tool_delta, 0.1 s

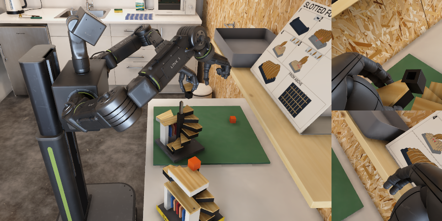R 177 381 823, 12 99 7, 87 -14 48, 60, tips 12 3 104, 19 76 105, 5 75 105, -8 33 55, -18 33 50. L 109 537 1040, 8 97 -24, -99 11 13, 26, tips 13 -17 104, 20 -55 105, 5 -58 105, -8 -35 47, -18 -35 43. Base. Camera 1561, 1 53 85, 100 -1 0

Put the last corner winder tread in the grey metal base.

R500500500500500500501t500499500i500500500m500500500r500500500l500500500 L532523491494502514486t501480494i499510497m500510496r500500500l500500500
